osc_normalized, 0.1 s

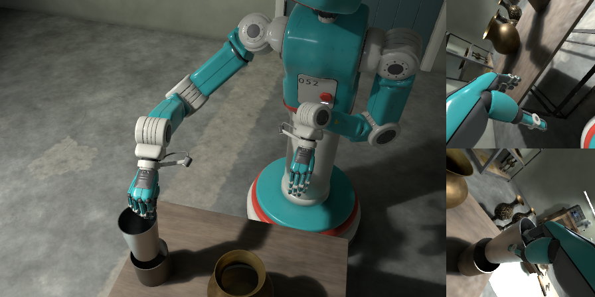R 516 -236 574, 22 4 -97, 96 16 22, 0, tips 12 26 82, 14 35 83, 4 31 80, -9 30 80, -18 34 72. L 254 -1 484, -1 0 -100, -100 0 1, 63, tips 10 8 81, 14 -69 82, 3 -70 83, -8 -70 80, -19 -69 68. Camera 868 83 1174, -66 -29 -69, -37 93 -4

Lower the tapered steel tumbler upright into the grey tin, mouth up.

[0.000, 0.000, 0.000, 0.000, 0.000, 0.000, 1.00, -0.007, -0.005, -0.006, 0.000, 0.000, 0.000, 0.000, 0.000, 0.000, 0.000, 0.000, 0.000, 0.000, 0.000, 0.000, 0.000, 0.000, 0.000, 0.000, 0.000, 0.000, -1.00, 0.000, 0.000, 0.000, 0.000, 0.000, 0.000, 0.000, 0.000, 0.000, 0.000, 0.000, 0.000, 0.000, 0.000, 0.000]
